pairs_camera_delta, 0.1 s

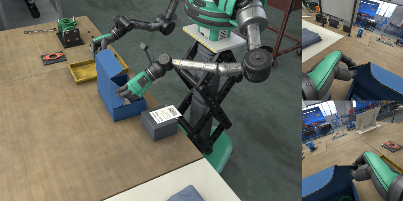R -256 -197 1381, -16 97 -18, -98 -13 17, 0, tips 12 44 122, 16 55 126, 7 44 63, -10 41 56, -22 42 51. L -126 -36 1183, -69 32 65, 40 -58 71, 0, tips 14 -40 124, 23 -51 125, 8 -53 126, -10 -42 56, -21 -41 51. Base. Camera 893, 0 -78 -63

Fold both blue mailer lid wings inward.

R: position x=+14 y=+8 z=-9 rotation rx=+0.5 ry=+6.9 rz=+4.9 grip=+1 thumb thumb_x=+7 thumb_y=+10 thumb_z=-4 index index_x=+3 index_y=-19 index_z=-8 middle middle_x=+0 middle_y=+1 middle_z=-1 ring ring_x=-1 ring_y=+1 ring_z=+0 little little_x=+0 little_y=+0 little_z=+0 | L: position x=-3 y=-11 z=+13 rotation rx=+0.5 ry=-6.6 rz=-5.3 thumb thumb_x=+3 thumb_y=-15 thumb_z=-5 index index_x=-2 index_y=+7 index_z=-3 middle middle_x=-3 middle_y=+13 middle_z=-7 ring ring_x=+0 ring_y=+0 ring_z=-1 little little_x=+0 little_y=+0 little_z=+0 | base forward=+0 left=+0 turn_left=+0.0
